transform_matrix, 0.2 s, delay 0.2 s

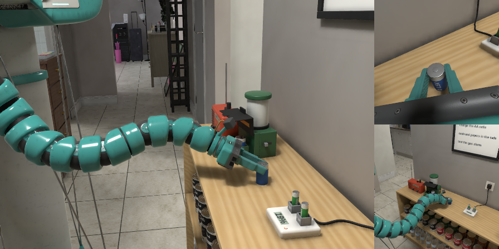R 682 300 49, 82 39 -41, 43 -90 0, 31. Camera 1092 -517 464, -61 74 -30, 78 63 -3
matrix: 0.370 0.428 0.824 0.682 0.178 -0.904 0.389 0.300 0.912 0.003 -0.411 0.049; gripper: 0.031

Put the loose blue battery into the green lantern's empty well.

matrix: 0.370 0.428 0.825 0.683 0.178 -0.904 0.389 0.300 0.912 0.003 -0.410 0.050; gripper: 0.022
